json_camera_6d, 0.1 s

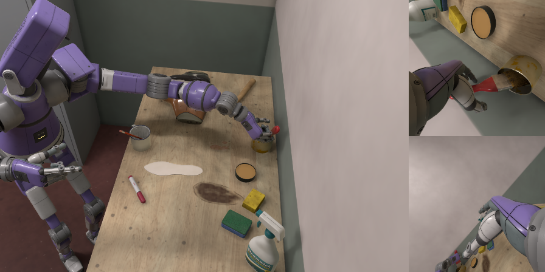R -358 58 944, 80 -34 49, 59 49 -64, 72, tips 15 -12 123, 15 105 124, 6 44 75, -10 40 68. L 261 -24 1430, 85 -1 53, -18 -94 27, 39, tips 15 -10 125, 15 -83 126, 7 -43 74, -10 -40 66. Camera 1146, 5 -69 -72
{"right": {"position": [-0.358, 0.058, 0.944], "rotation": [0.021, -0.802, -0.597, 0.593, 0.491, -0.638], "gripper": 0.072, "thumb": [0.015, -0.012, 0.123], "index": [0.015, 0.105, 0.124], "middle": [0.006, 0.044, 0.075], "ring": [-0.010, 0.040, 0.068]}, "left": {"position": [0.261, -0.024, 1.430], "rotation": [-0.495, 0.328, 0.805, -0.182, -0.945, 0.274], "gripper": 0.039, "thumb": [0.015, -0.010, 0.125], "index": [0.015, -0.083, 0.126], "middle": [0.007, -0.043, 0.074], "ring": [-0.010, -0.040, 0.066]}}

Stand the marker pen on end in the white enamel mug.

{"right": {"position": [-0.358, 0.058, 0.946], "rotation": [0.022, -0.807, -0.590, 0.594, 0.486, -0.642], "gripper": 0.067, "thumb": [0.015, -0.007, 0.124], "index": [0.015, 0.100, 0.125], "middle": [0.006, 0.044, 0.075], "ring": [-0.010, 0.040, 0.066]}, "left": {"position": [0.259, -0.023, 1.429], "rotation": [-0.495, 0.328, 0.805, -0.182, -0.945, 0.274], "gripper": 0.039, "thumb": [0.015, -0.010, 0.125], "index": [0.015, -0.084, 0.125], "middle": [0.007, -0.043, 0.074], "ring": [-0.010, -0.041, 0.066]}}
